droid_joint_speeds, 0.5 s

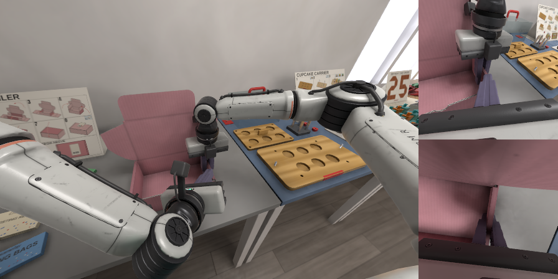R joints 100 29 -103 92 99 -81 61, 484 -120 22, 0 0 -100, 0 -100 0, 9. L joints 112 2 -119 129 -156 73 -40, 424 -109 96, 75 -47 -47, -38 -88 28, 0. Torso joints 296. Base. Camera 150 -25 440, 77 -24 -59, -29 -96 0

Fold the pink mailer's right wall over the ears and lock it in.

[0.01, 0.00, 0.00, 0.01, 0.00, -0.01, 0.02, 0.80, 0.25, 0.19, 0.14, 0.23, 0.28, -0.04, -0.07, 1.00, 0.003, 0.000, 0.000, 0.000]
